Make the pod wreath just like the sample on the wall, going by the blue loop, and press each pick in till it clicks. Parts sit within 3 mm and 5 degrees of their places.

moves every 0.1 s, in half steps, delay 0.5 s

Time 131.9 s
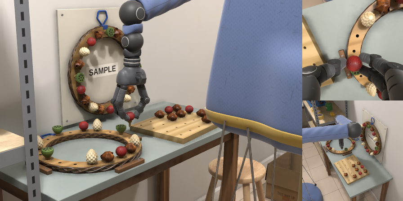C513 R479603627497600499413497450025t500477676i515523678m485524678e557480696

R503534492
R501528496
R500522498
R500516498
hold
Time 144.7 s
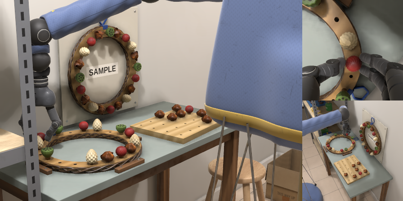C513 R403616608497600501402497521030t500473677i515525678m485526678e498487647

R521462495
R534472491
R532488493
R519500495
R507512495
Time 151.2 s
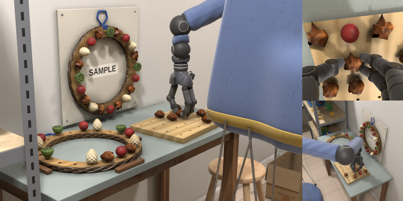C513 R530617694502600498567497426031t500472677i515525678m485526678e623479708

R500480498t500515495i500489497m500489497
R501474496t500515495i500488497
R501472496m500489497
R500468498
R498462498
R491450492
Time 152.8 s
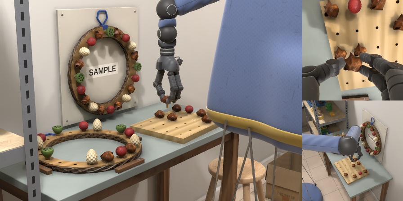C513 R512600682501600498564498423028t500474676i515524678m485525678e611470707

R389498423499508504500
R391496424501510504500
R388498425502510502500
R386498429502508502500e389514446
R385498437501508504500e394510441
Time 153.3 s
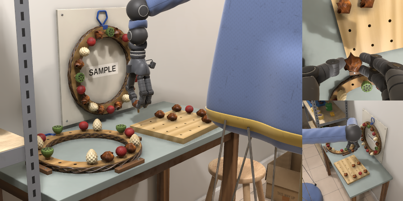C513 R483600663500600499557499418028t500474676i515524678m485525678e578470702

R381496448501508504500
R380498465502506502500
R389500484502506502500
R407506499
R439520504501504504500
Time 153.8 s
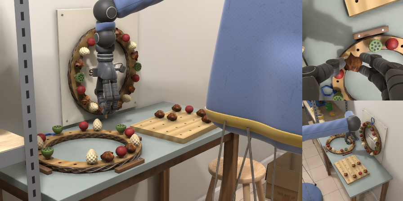C513 R453600644499600499551500414028t500474676i515524678m485525678e547473690

R467530503
R488522502
hold
hold
R502498498
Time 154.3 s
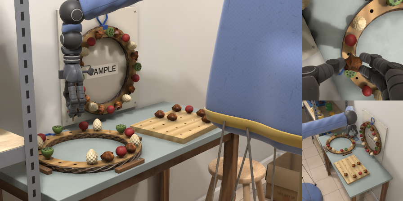C513 R424601638498600500546501411028t500474676i515524678m485525678e524476674

hold
hold
hold
hold
hold
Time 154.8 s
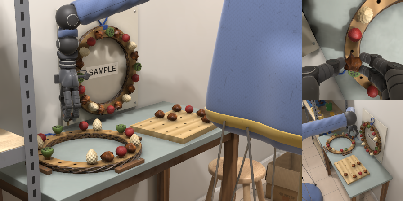C513 R421605639497600500545502411028t500474676i515524678m485525678e520480672

R505514505
R509528509
R509534508
R504526503e496516497
R500520498
R498514498
R500506498
hold
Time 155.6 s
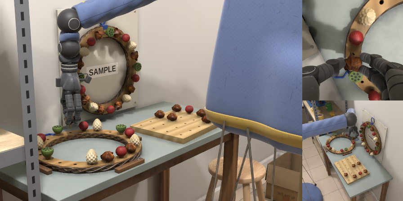C513 R423610640497600500545502411028t500474676i515524678m485525678e521482673

hold
R501508496t500511496i500491497m500492497
R499516496t500504499i500497499m500497499
R498514498t500499500i500501500m500501500
R500504498t500498500i500502500m500502500
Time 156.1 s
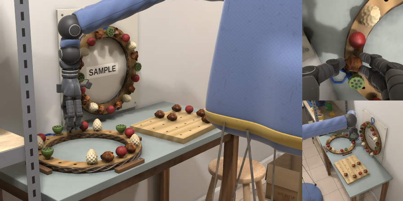C513 R423614641496600500545502411028t500474676i515524678m485525678e521485673

Rt500497500i500503500m500503500
Rt500497500i500503500m500503500
Ri500503500
R499490496i500503500m500502500
R501472494t500499500e495482495
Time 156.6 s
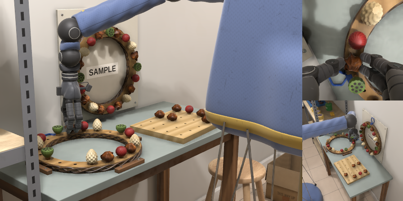C513 R422617641497600500545502411031t500472676i515525678m485526678e520487672

R504454490
R512458476
R520476461
R516486464
R510498477
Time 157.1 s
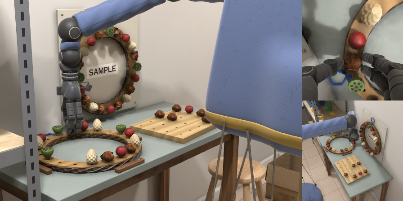C513 R422616640496600500545502411038t500469676i515529678m485530678e520486672

R504512488
R501520494
R501516496
Rt500499501
hold
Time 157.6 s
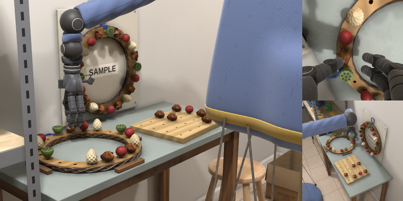C513 R426609634496600501545502411040t500468676i515530678m485530678e521481673

Rt500498502
R503508496t500496502i500502500m500503501
R508484499t500495502
R517458507t500495502i500502500m500502500
R541448525498504498500t500498500
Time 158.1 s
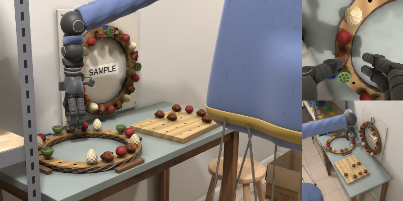C513 R426611634495600502545504411039t500469676i515530678m485530678e521482673

R568460541498510498500t500500499e559476546
R592480555498514498500t500501499e582484560
R603492565498518498500e591498563
R609498568498520498500e597506562
R609500566498522498500e604500559
R609498566498524498500
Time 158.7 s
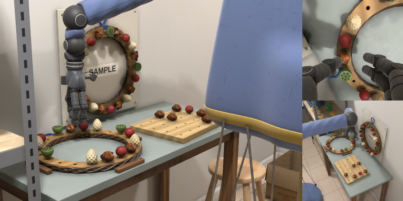C513 R430604636496600501544503410045t500465678i515532678m485532678e526478677

R609496568498526498500
R609496568498526498500
R611498568498526498500e613502538
R609498568498526498500
R609496568498526498500
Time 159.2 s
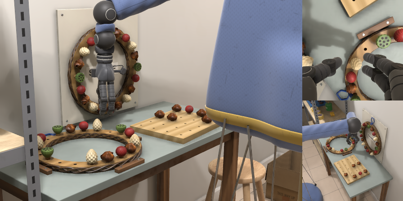C513 R457602653497600500529501404045t500465677i515532678m485532678e551475693

R611498568499526496500
R611498568499524496500e617504517
R609498568498524498500e620502511
R609498568498524500500e623506505
R609498568500522498500e619508501
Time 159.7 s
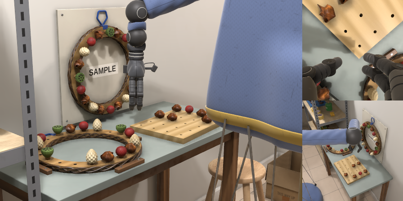C513 R485602672498600499506499400045t500465677i515532678m485532678e583476704

R605496565500518498500e608510495
R590496557498514498500e594510493
R580500547498512498500e582510491
R559506536500508498500e556510493
R543510525502506498500
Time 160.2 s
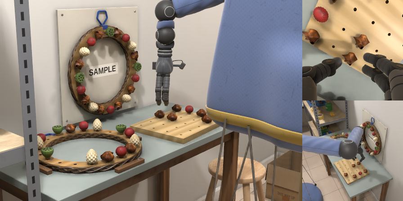C513 R515602690498600498483497402045t500465677i515532678m485532678e616477708

R520506511
R508504501
R500496498500500500500
R501496496
R501500496t500504500i500496500m500496500
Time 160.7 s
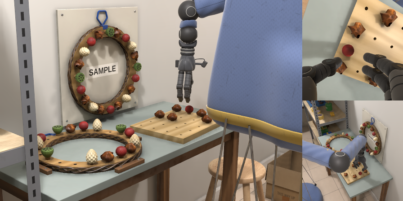C513 R538603705499600497470496405045t500465677i515532678m485532678e640479706

R503514496t500503499i500497499m500498499
R503530496t500508498i500494498m500494499
R503542496t500502500i500498500m500499500
R501544496t500506499i500495499m500496499
R500534498t500500501i500500501m500500501
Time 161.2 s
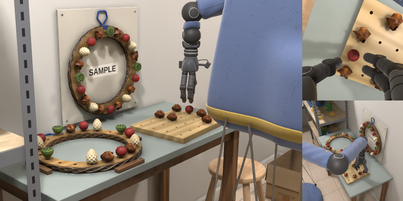C513 R541604707499600497469497405045t500465677i515532678m485532678e642480706

R500520498t500498501i500502501
R501508496
hold
hold
hold
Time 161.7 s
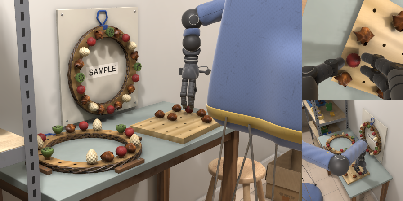C513 R541613706499600497469497405033t500472676i515527677m485528677e641484707

R498496498
hold
R496494497
hold
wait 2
Rt500505500i500495500m500495500
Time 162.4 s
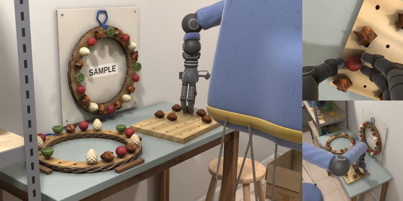C513 R541616706499600497469497405036t500470677i515529678m485528678e640485707

hold
Rt500505500i500494500m500495500
Rt500501500i500498500m500495500
Rm500499500
Rt500504499i500496499m500498499
Rt500508497i500494498m500496498
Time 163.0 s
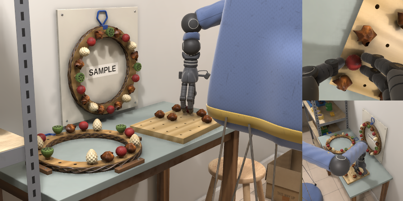C513 R540616706499600497469497405031t500473677i515526678m485526678e640485707

Rt500507498
hold
hold
Rm500496499
Rt500507498
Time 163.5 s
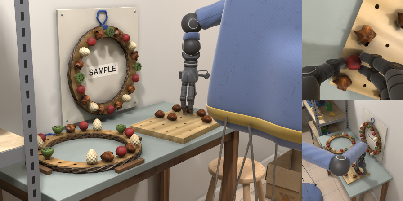C513 R540616706499600497469497405027t500474677i515524679m485523678e640485707

R503498496
Re500494500
Ri500494498
Rt500508498m500495499
hold
R500496498t500509497i500492498m500494498
R500490498t500514495i500489496m500490497
